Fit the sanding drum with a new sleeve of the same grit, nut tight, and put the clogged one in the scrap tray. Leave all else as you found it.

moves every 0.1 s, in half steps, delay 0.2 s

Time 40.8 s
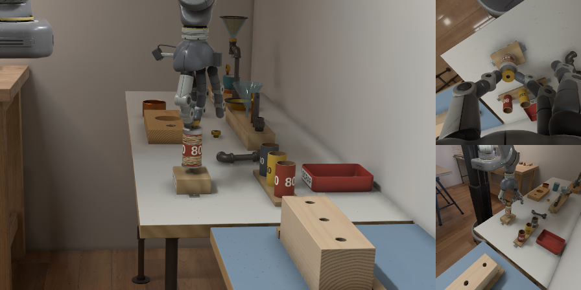C514 R489584663500600500527500596024t500475675i530594676m500522678r470594676e427438660

R499498499500396500500e489512464
R500498500500396500500
R500498500499396499500e487516463
R500498500499398499500
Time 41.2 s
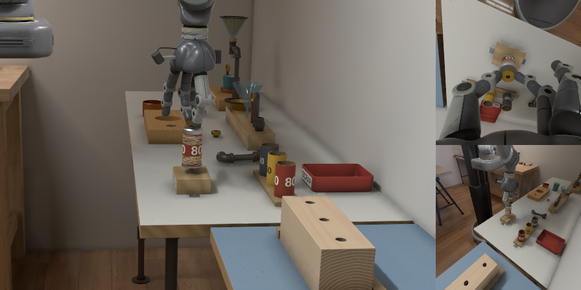C514 R489584663500600500448500586024t500475675i530594676m500522678r470594676e425440653

R500498500500414500500e488516467
R500500500500434500500
R500498500500464500500
hold
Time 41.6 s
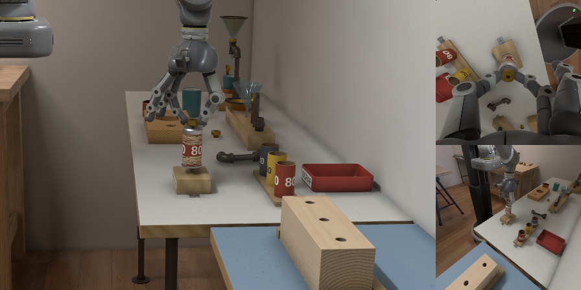C514 R489584663500600500404500527024t500475675i530594676m500522678r470594676e422444645

R500500500500500500500
hold
Rt500508497m500486495
Rt500503499m500495498
R500498500500506500500t500499500m500501500
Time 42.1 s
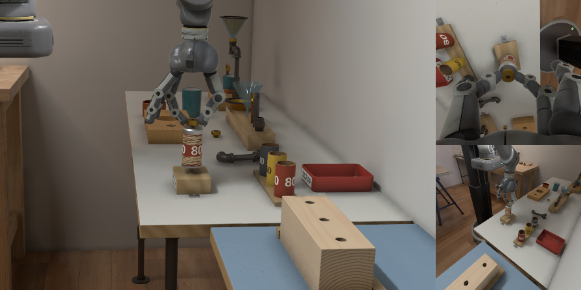C514 R489584663500600500401500511024t500475675i530594676m500522678r470594676e422445643

R500498500500528500500t500498500m500502500
R500500500500552500500t500497500m500503500
R499500501500576500500t500496500m500504500
R499500501500594500500t500494500i500513493m500506500r500513493
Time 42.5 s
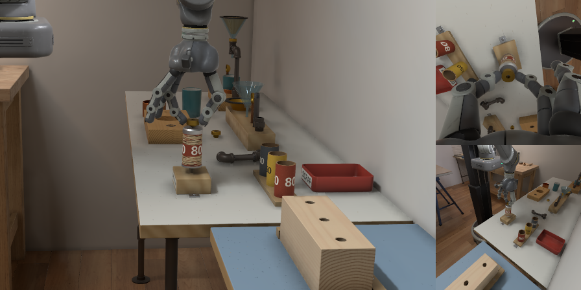C514 R489584662500600500404500526028t500473675i530594676m500524678r470594676e422444644

R500498500500600500500t500496500i500522488r500522488
R500498500500600500500m500503500
R500500500500600500500i500513492r500513492
R499500501500600500500i500511492r500511492
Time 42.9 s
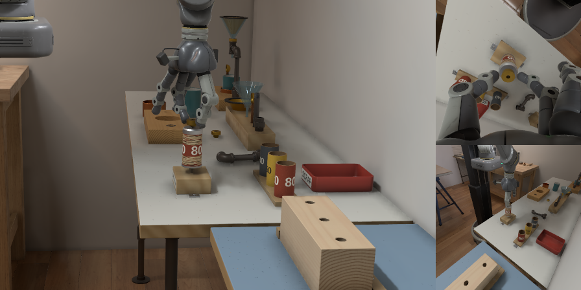C514 R489584663500600500445500583039t500468676i530609668m500530678r470609668e424441650

R500500500500600500500i500509493r500509493e507490529
R500500500499600501500
R500498500499600501500i500502498r500502498
R500498500500600500500
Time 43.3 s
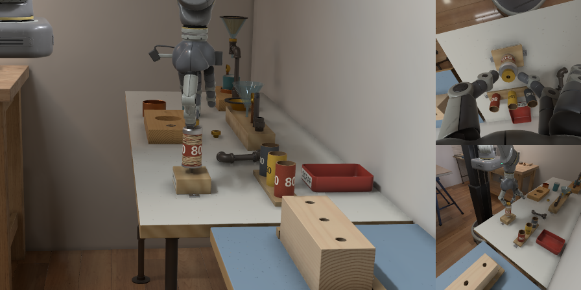C514 R488584663500600500520500598039t500468676i530623658m500530678r470623658e426439657

R499500501500600500500i500502498r500502498
R500500500500600500500i500503497r500503497
R500500500500600500500
R500500500500600500500
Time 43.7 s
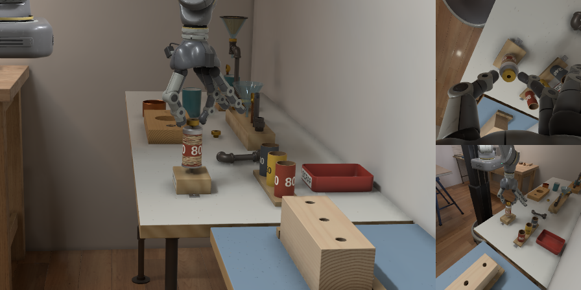C514 R489584663500600500583500555039t500468676i530622659m500530678r470622659e428437665

R500500500500600500500e509496527
R500500500500600500500i500504496
R500500500500600500500
R499500501500600500500
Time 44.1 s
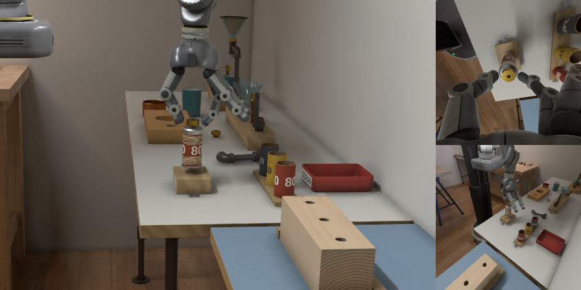C514 R489584663500600500598500480039t500468676i530622659m500530678r470622659e431436672

R499500501500600500500
R500498500500600500500
R500498500499600501500
R500500500499600501500
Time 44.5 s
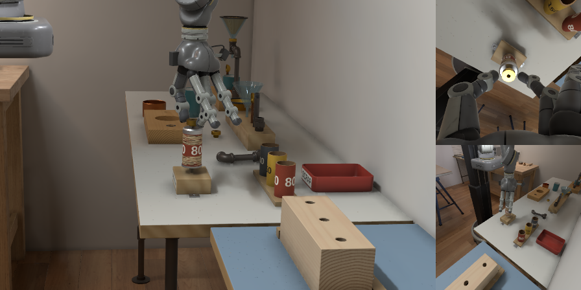C514 R489584663500600501555501416039t500468676i530622659m500530678r470622659e433435679

R500502500500600500500e510502532
R500500500499600499500
R500500500500600500500
R500500503500600500500
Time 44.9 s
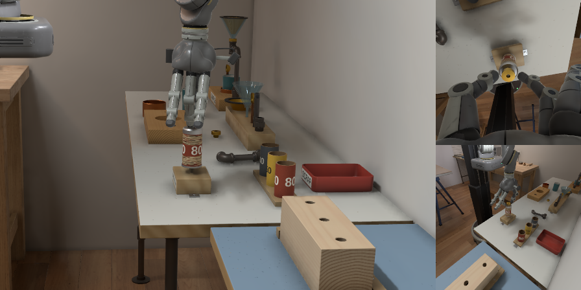C514 R489584663500600501479501402039t500468676i530622659m500530678r470622659e435436687

R500500500499598501500
R499500499499600501500e510510537
R500500500500600500500
R500500500500598500500
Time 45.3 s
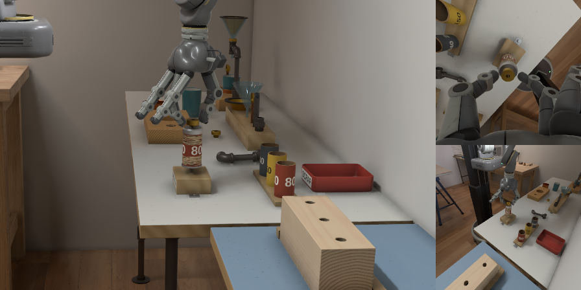C514 R489584663500600500416500445039t500468676i530622659m500530678r470622659e438437697

R500500500500582500500
R500500500500562500500
R499500499499534501500
R500500500
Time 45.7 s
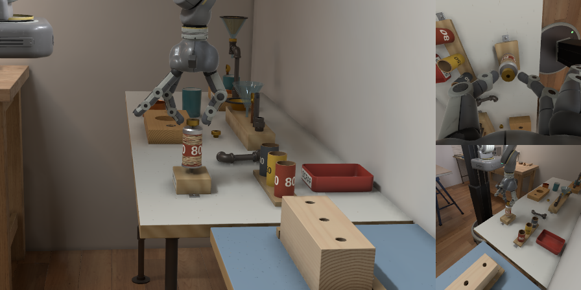C514 R489584663500600501401500511039t500468676i530622659m500530678r470622659e440440705

hold
hold
Rt500504500i500502498m500495500r500503497
hold
Rt500504500m500495500
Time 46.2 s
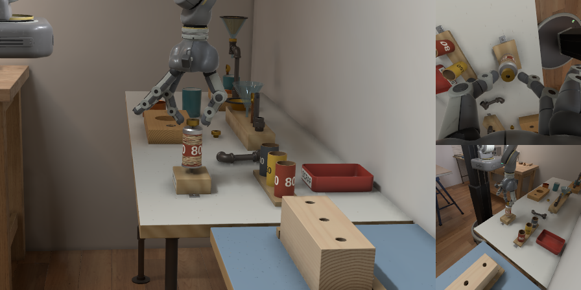C514 R489584663500600500402500521039t500468676i530622659m500530678r470622659e441441707

R500500500500498500500t500504501i500503497m500494500r500503497
Rt500504501
R501500499500494500500t500505500
R501500499500472500500t500502499m500496498
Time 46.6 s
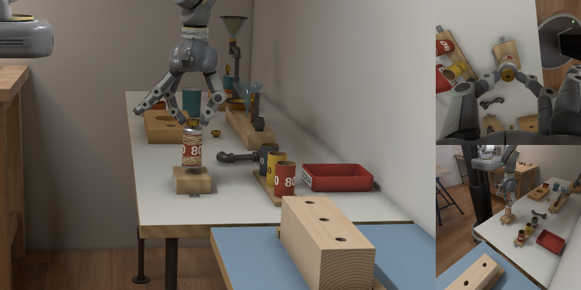C514 R489584663500600500402500520030t500472676i530621660m500525678r470621660e441441707

R500500500500448500500t500506498i500501499m500489496r500501499
R500500500501424499500t500509496i500497503m500482493r500497503
R500500500501406499500t500510496i500493505m500482493r500493505
R500498500500400500500t500511496i500493506m500481493r500492506
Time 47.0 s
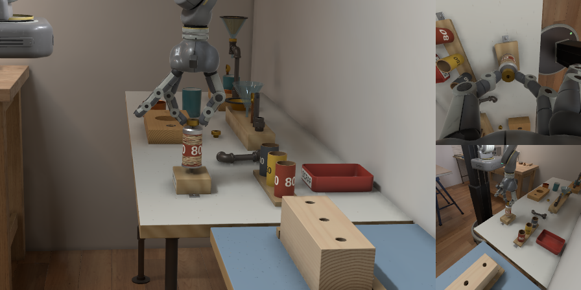C514 R489584663500600500400500498026t500474676i530620661m500523678r470621661e440440705

R500498500500400500500i500493505m500482494r500492506e486486456
R500498500500400500500i500492505r500492505
R500498500500400500500i500492505r500493504
R500498500500400500500i500493504r500496502
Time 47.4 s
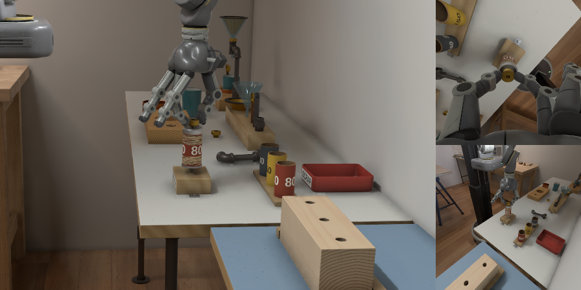C514 R489584663500600500428500430024t500475675i530612667m500521678r470612667e438437695

R499498501501400499500i500493504r500494503
R499500501503400500500i500494503r500493504
R499500501501400501500
R499498501500400500500i500496502r500495503
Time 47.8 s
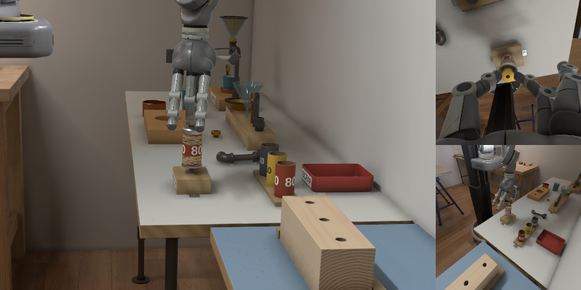C514 R489584663500600500499500400024t500475675i530603672m500522678r470605671e435435687

R497498500500400500500i500496502r500497501
R497500500500400500500e486502458
R497500500501400501500
R497498500501400501500i500498500r500498501
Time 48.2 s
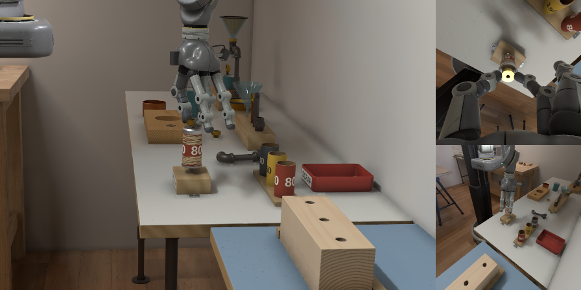C514 R489584663500600500570500428024t500475675i530598675m500522678r470598675e433435679

R499498499500400500500
R499498499500400500500
R499500499500400500500
R499500499500400500500
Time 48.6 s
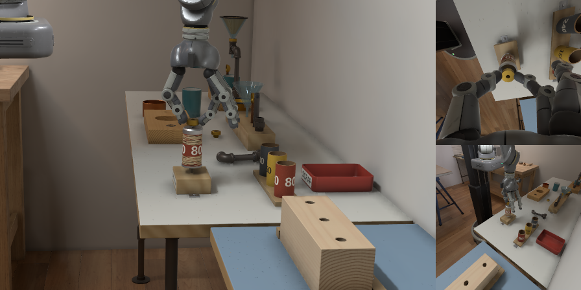C514 R489584663500600500600500499024t500475675i530595676m500522678r470596676e430436671

R499498499501400501500
R499500499501400501500
R499500499500402500500
R499498499499400499500
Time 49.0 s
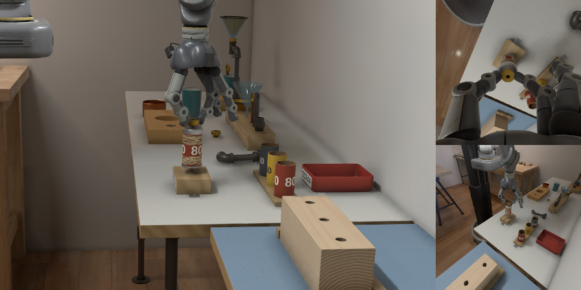C514 R489584663500600500571500570024t500475675i530595676m500522678r470595676e428437663

R499498499500400500500
R500500497499400501500
R500500497500400500500e490514463
R500498497500400500500
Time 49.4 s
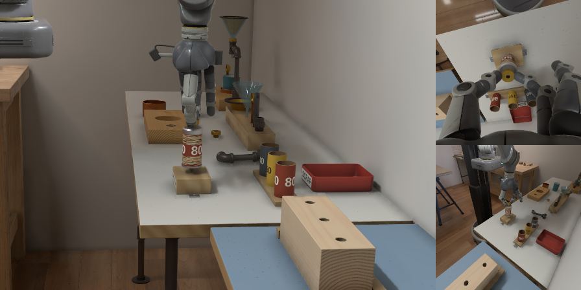C514 R489584663500600500502500600024t500475675i530595676m500522678r470595676e425439656

R500498497500400500500
R500498500500400500500
R500496500500402500500
R500496500500416500500
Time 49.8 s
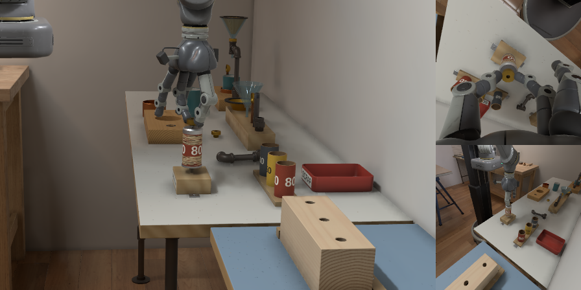C514 R489584663500600500430500572024t500475675i530595676m500522678r470595676e423442649

R500496500500436500500
R501498501500466500500
R500500500500490500500
R500500500
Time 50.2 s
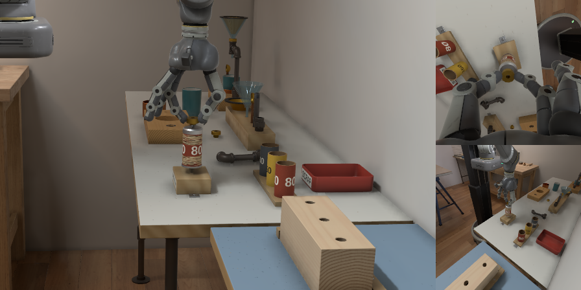C514 R489583662500600500401500515024t500475675i530595676m500522678r470595676e421444644

hold
R500496500
R500486500500504500500
R500474500500510500500
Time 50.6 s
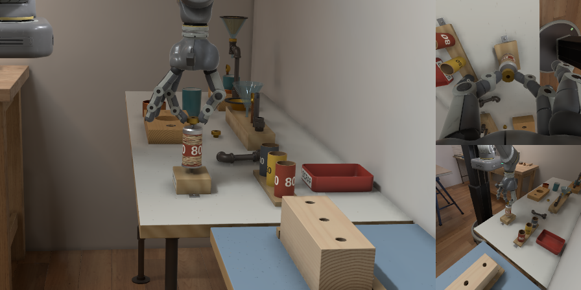C514 R489583663500600500401500511024t500475675i530595676m500522678r470595676e421444644

R499472499500532500500e484484506
R500478494500556500500
R501484486500578500500
R501488477500592500500
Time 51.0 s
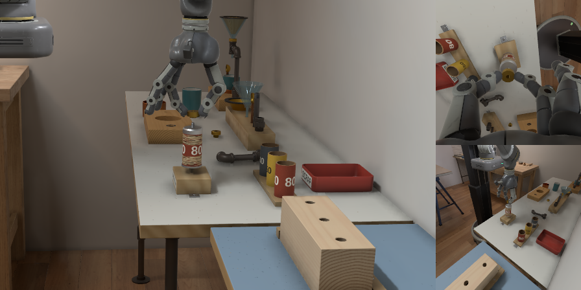C514 R489578662500600500403500523024t500475675i530595676m500522678r470595676e419442645

R501494469500596500500
R501500463500598500500
R501508460500598500500
R500512456500598500500
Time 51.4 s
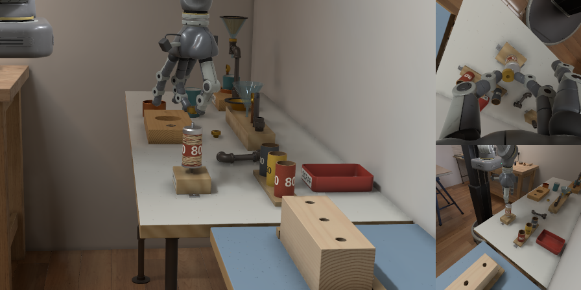C514 R489576657500600500438500579024t500475675i530595676m500522678r470595676e418438649

R502514452500598500500
R500516450499598501500
R502518458499598501500e517508503
R501518466499598499500e515508505
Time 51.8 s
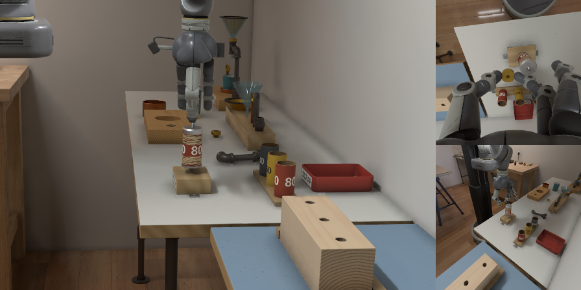C514 R489578648500600500511500599024t500475675i530595676m500522678r470595676e421438651

R500518470499598499500
R501518472500596500500
R501520475500598500500
R501522475500598500500
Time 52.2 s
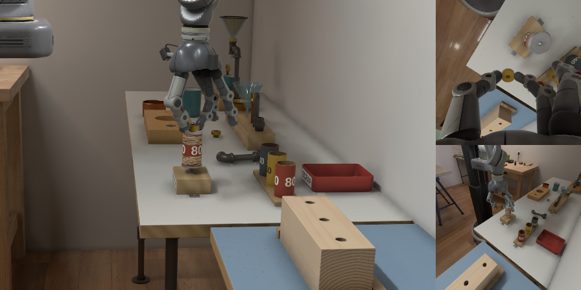C514 R490583639500600500577500564024t500475675i530595676m500522678r470595676e425440653

R501524477500598500500
R499526479499598501500
R501528480497598500500
R501528483499598499500
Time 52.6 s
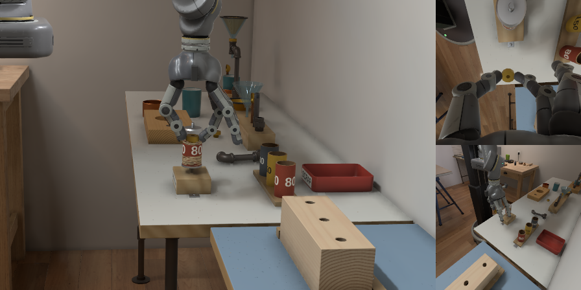C514 R490588634500600501600501493024t500475675i530595676m500522678r470595676e431443656

R498532486500598500500
R501534486500598500500
R500538489499598499500e531526512
R500542492499598499500
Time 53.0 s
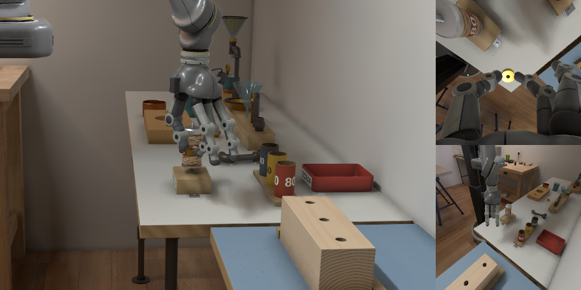C514 R490594629499600501566501425024t500475675i530595676m500522678r470595676e438447660

R499546493499598499500
R500550494500596500500t500510497i500500501m500481492
R500554497500592500500
R499554499497582500500
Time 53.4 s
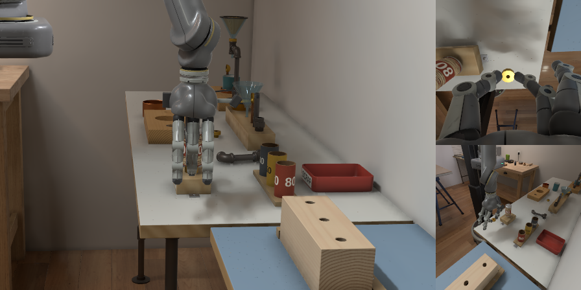C514 R490604627500600501496501400024t500475675i530595676m500522678r470595676e446454663

R500548500497558500500
R501540501499532499500
R500532500500514500500
R499522501500504500500
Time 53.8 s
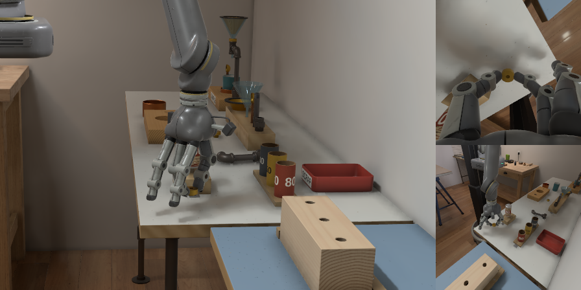C514 R490616627500600500439500421023t500474676i530595677m500521678r470595676e454464667

R499512501
hold
hold
hold
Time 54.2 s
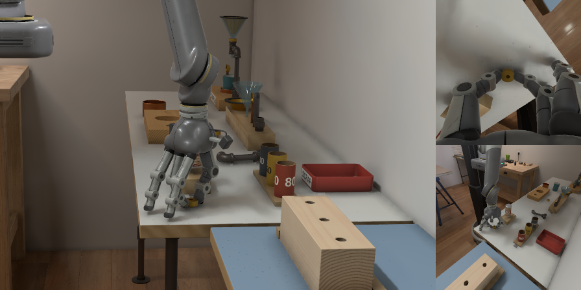C514 R490621627500600500434500425023t500474676i530595677m500521678r470595676e456468667

hold
R500496500t500508497m500486495
R500494500t500503499m500495498
Rt500499500m500501500
Rt500498500m500502500
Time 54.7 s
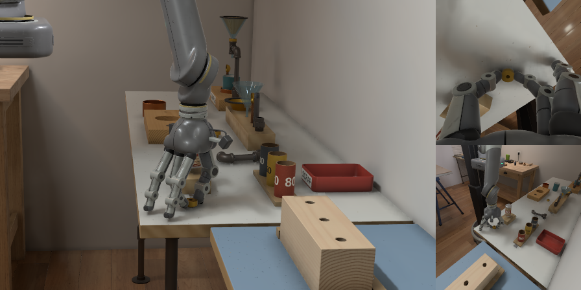C514 R490621627500600500434500425024t500474676i530595677m500521678r470595676e455468666

Rt500497500m500503500
Rt500496500m500504500
Rt500488500i500514492m500512500r500514492
Rt500485500i500521488m500516500r500522487
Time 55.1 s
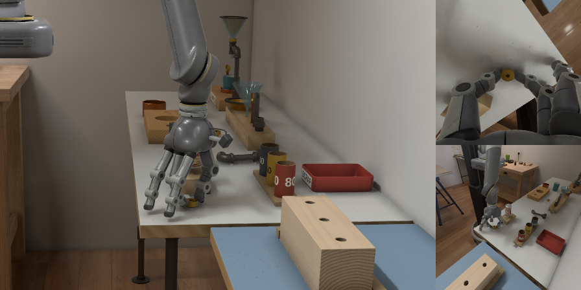C514 R490621627500600500434500425028t500472676i530595677m500524678r470595676e455468667

Ri500522486m500514500r500523485
Ri500515490r500516489
R500490500r500510492
R500474500i500508493
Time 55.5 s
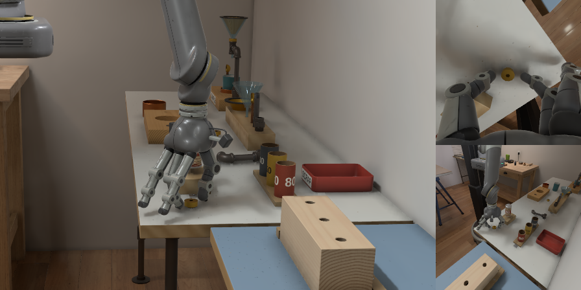C514 R490621627500600500434500425055t500460676i530615666m500538678r470614666e455468667

R500454500r500502498
R500434500500498500500r500504497
R500420503500496500500
R500408506500494500500r500503497e465438521
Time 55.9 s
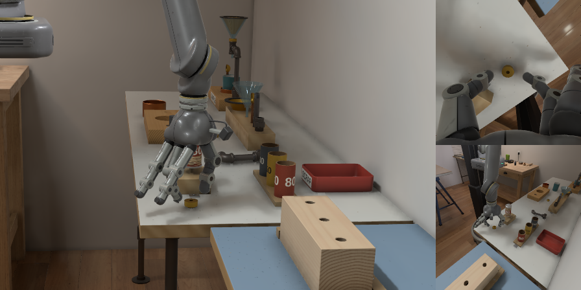C514 R490615627500600500434500425062t500457676i530623658m500541678r470621660e454464668

R499406517501494501500
R499408531501492501500
R498420551501490501500
R499434569501490501500
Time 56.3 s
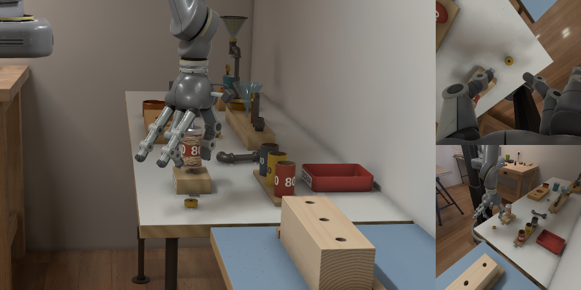C514 R490595628501600500437500422062t500456676i530625657m500541678r470625657e446450674

R498454583501492501500
R498472592501492501500
R497490593499492501500
R497508588499494501500
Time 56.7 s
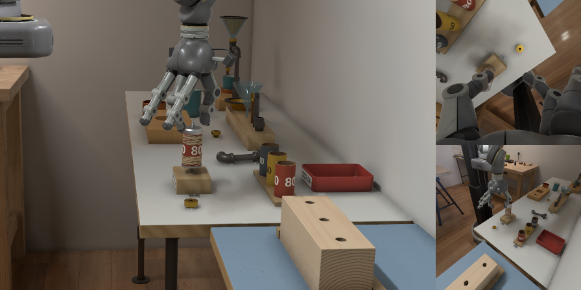C514 R490580643501600500443501418062t500456676i530625657m500541678r470625657e438438685

R498526565501494501500
R502540531
R500542508
R499532501
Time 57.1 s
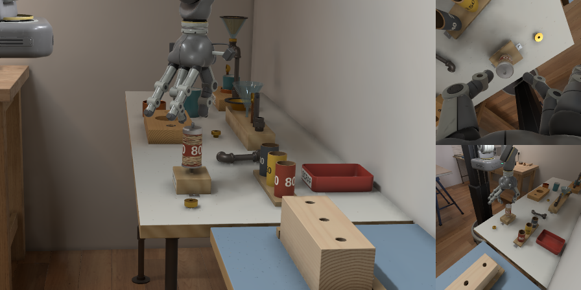C514 R489582661500600500447500415062t500456676i530625657m500541678r470625657e436436695

R500518500
R500506500
hold
hold
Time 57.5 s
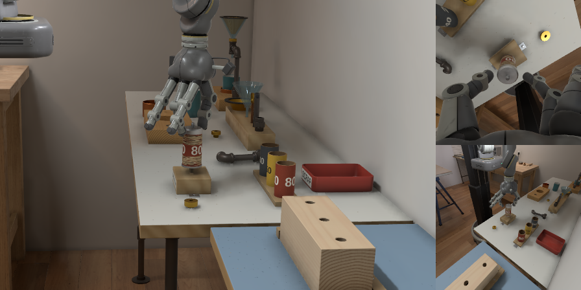C514 R489589662500600500448500415062t500456676i530625657m500541678r470625657e440439694

Rt500504500m500496500
Rt500512500m500488500
Rt500503500i500499501m500495500r500499501
Rt500502500i500500499r500500501
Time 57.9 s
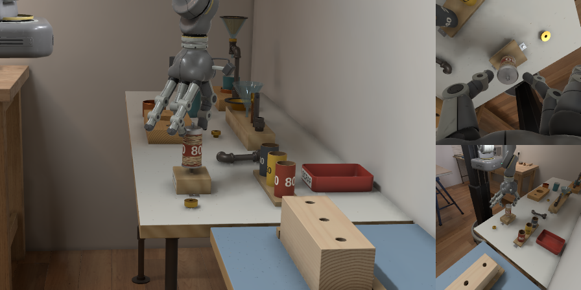C514 R489589662500600500448500415059t500458676i530625657m500540678r470625657e440439693

Rt500505500m500496500
Rt500505500i500501499
Rt500505500
Rt500502499i500500501m500497499
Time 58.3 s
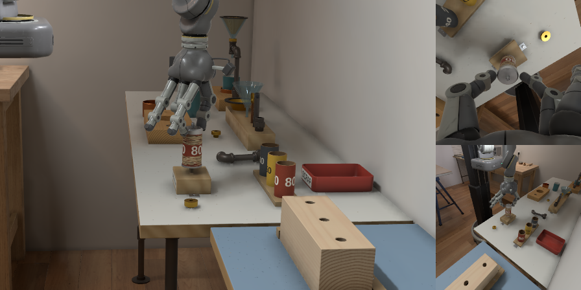C514 R489589662500600500448500415046t500464676i530624657m500533678r470625657e440439693

Rt500504499i500495504m500493498r500498501
Rt500507498i500493506m500488497r500494505
Ri500490509r500491507
Rt500508498i500493506m500489497r500493506
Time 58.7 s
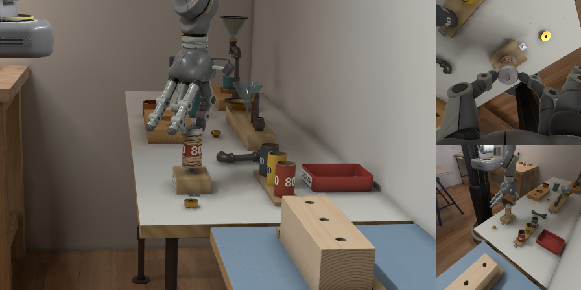C514 R489589662500600500448500415042t500466676i530621660m500531678r470621660e440439693

Ri500494504m500489497r500495504
Rt500508498i500495504r500497502
Ri500497502
R500498500
